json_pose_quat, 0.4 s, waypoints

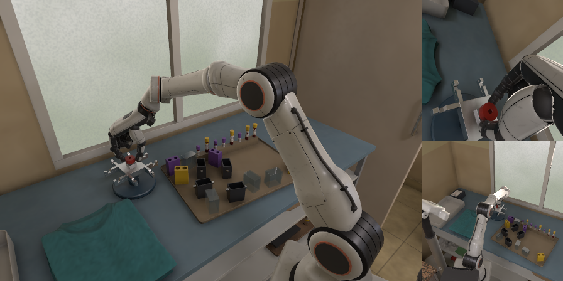R 781 -97 136, 1 -3 -100, 87 49 0, 18, tips 20 39 177, 21 94 179, 9 63 98, -14 58 88, -31 58 80. Base. Camera 121 467 709, 42 -74 -52, -87 -50 1
{"arm": {"position": [0.781, -0.097, 0.136], "rotation": [0.015, 0.507, 0.862, -0.011], "gripper": 0.018, "thumb": [0.020, 0.039, 0.177], "index": [0.021, 0.094, 0.179], "middle": [0.009, 0.063, 0.098], "ring": [-0.014, 0.058, 0.088], "little": [-0.031, 0.058, 0.080]}, "base": [0.000, 0.000, 0.000]}

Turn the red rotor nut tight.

{"arm": {"rotation": [0.014, 0.507, 0.862, -0.011], "gripper": 0.013, "thumb": [0.000, 0.045, 0.177], "index": [0.043, 0.089, 0.178]}}
